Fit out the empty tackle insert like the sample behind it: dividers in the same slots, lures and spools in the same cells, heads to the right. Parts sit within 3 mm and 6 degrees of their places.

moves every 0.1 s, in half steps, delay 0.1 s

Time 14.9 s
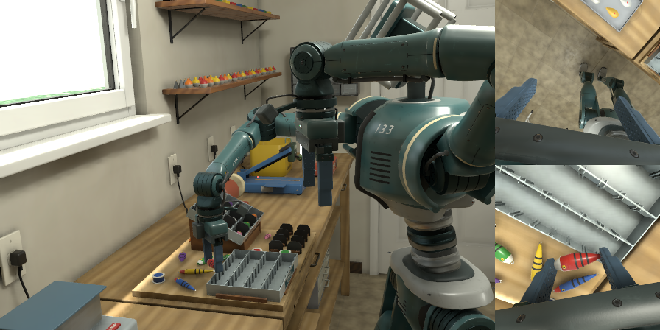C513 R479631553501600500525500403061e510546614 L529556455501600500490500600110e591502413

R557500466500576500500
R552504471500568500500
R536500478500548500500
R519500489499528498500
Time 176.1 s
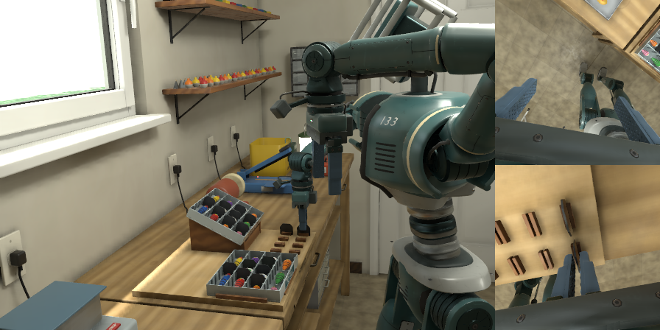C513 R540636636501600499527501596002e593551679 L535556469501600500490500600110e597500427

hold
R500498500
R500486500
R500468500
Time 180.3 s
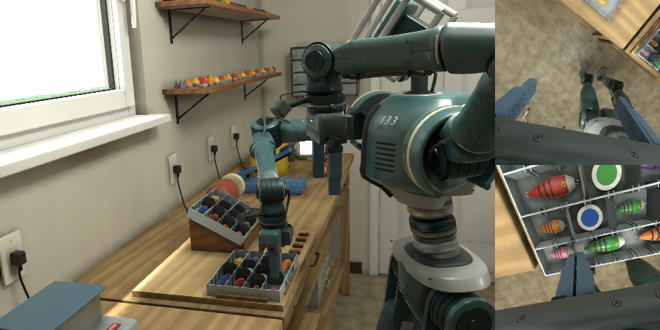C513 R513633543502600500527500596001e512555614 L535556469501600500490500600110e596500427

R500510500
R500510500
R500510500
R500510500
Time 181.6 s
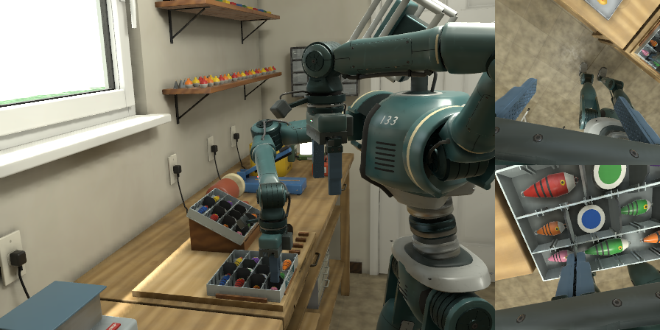C513 R513636542502600500527500596006e512556613 L535556469501600500490500600110e596500427

hold
hold
hold
R500488500
R500474500
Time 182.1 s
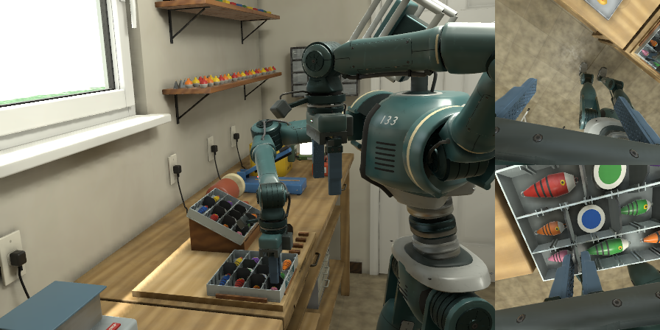C513 R513635542502600500527500596012e512556613 L535556469501600500490500600110e596500427

R498462501
R499460503
R504472516
R504488536
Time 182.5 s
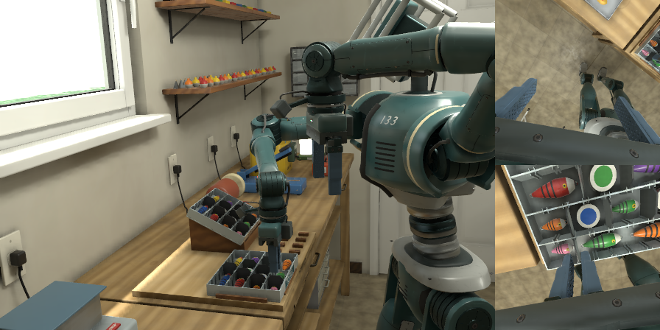C513 R513627544501600500527500596012e512552616 L535556469501600500490500600110e596500427

R509498569
R512502599
R515502616501500502500
R515500620
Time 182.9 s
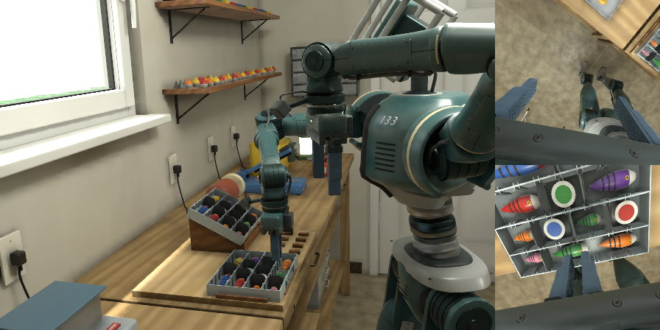C513 R516627563501600500527500596012e518550635 L535556469501600500490500600110e596500427

R516500622500500500500e567484614
R516500622
R516500622
R517500624
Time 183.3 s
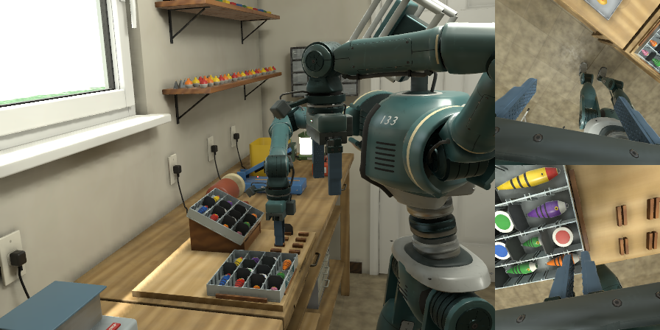C513 R520627592501600499527501596012e536548659 L535556469501600500490500600110e596500427

R516500622
R516500622
R516502622
R516502622
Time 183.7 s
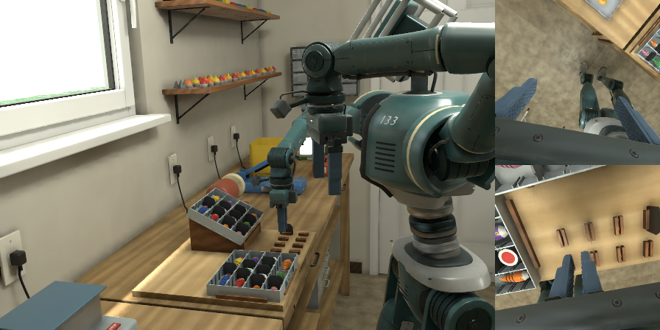C513 R523627615501600498527501596012e562549675 L535556469501600500490500600110e596500427

R514506618
R513510609
R511512581
R506514547
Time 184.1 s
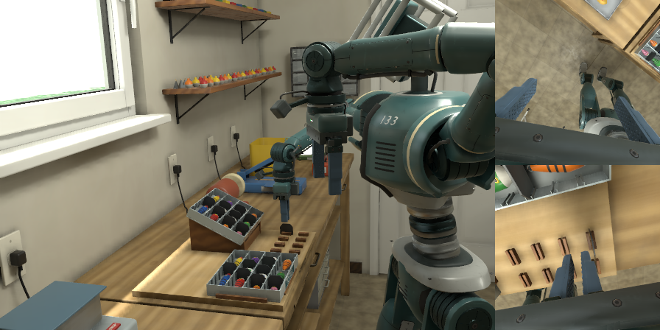C513 R526629637501600498527501596012e583550679 L535556469501600500490500600110e596500427

R502510520
hold
hold
R500508500
R500518500
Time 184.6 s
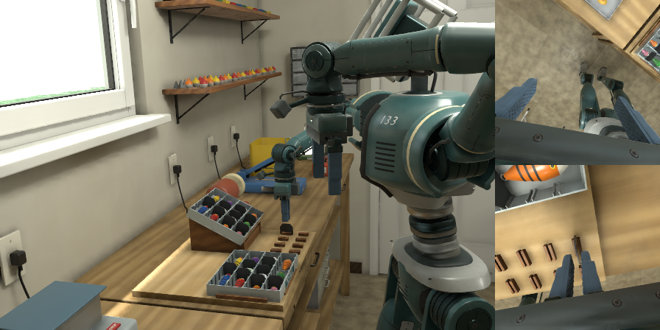C513 R526630640500600499527501596012e585550679 L535556469501600500490500600110e596500427

R500526500
R500528500
R500520500
R498510501
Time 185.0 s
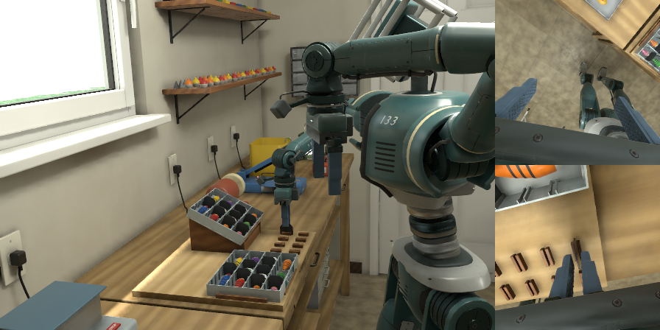C513 R526636640501600499527501596012e582550679 L535556469501600500490500600110e596500427

R500504500
R500502500501500502488
hold
hold
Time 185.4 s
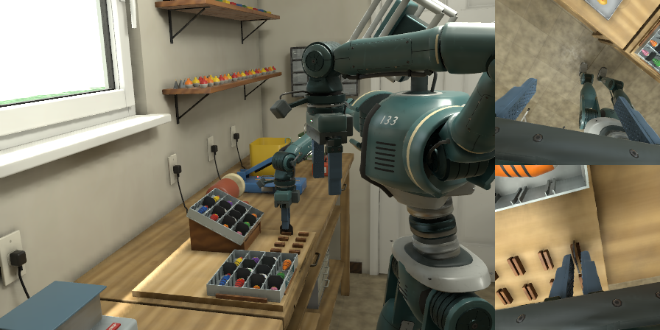C513 R526637640500600499527501596006e582550679 L535556469501600500490500600110e596500427

hold
R500498500
R500484500
R500468500
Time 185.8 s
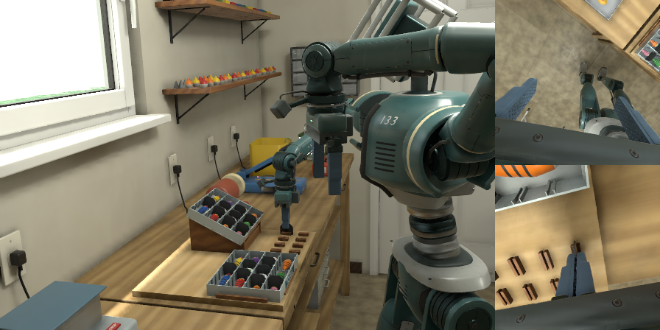C513 R526636640500600499527501596001e583550679 L535556469501600500490500600110e596500427

R501446497
R500434491e521504500
R497450467e490502499
R494476437e454498496
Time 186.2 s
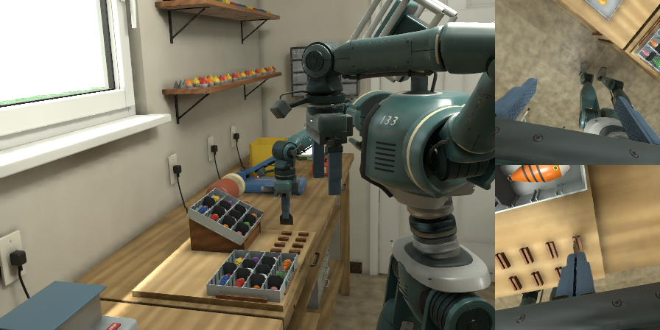C513 R526625638499600499527501596001e585551679 L535556469501600500490500600110e596500427

R490494405e414490491
R488500385e384488481
R488502376e370486465
R488500373e365486448
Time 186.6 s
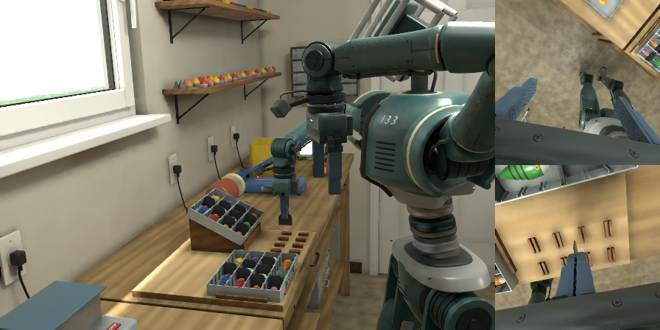C513 R524623617500600500527500596001e563548675 L535556469501600500490500600110e596500427

R490500372e365486431
R488500373e371488419
R487500372
R487500372
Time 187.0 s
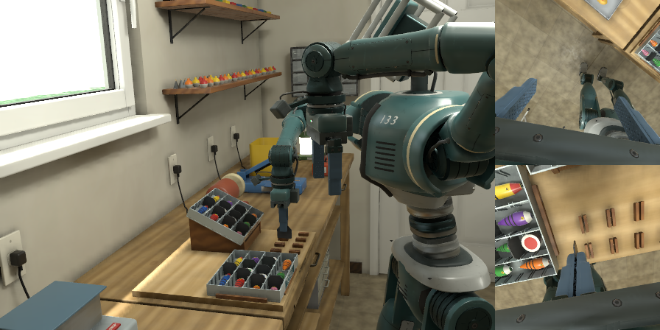C513 R521623587500600500527500596001e534546657 L535556469501600500490500600110e596499427

R489500378
R491502390e433506398
R494510423e457506428
R496518456
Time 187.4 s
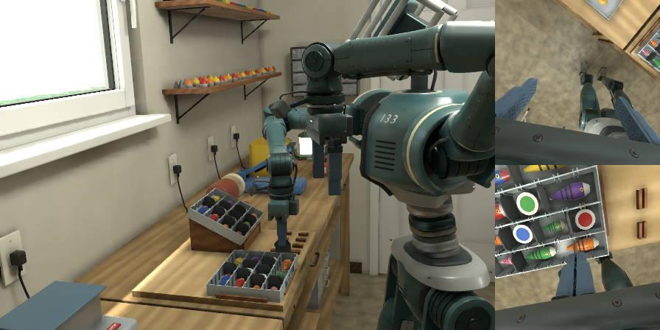C513 R519624566500600501527499596001e519547636 L535556469501600500490500600110e596500427

R497520483
R498518497
hold
hold
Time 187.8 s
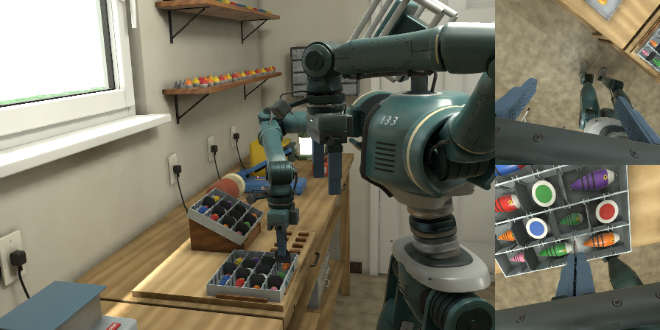C513 R519627563500600500527500596001e518550634 L535556469501600500490500600110e596500427

hold
R500502500
R500504500499500498500
R500508500
R498508501
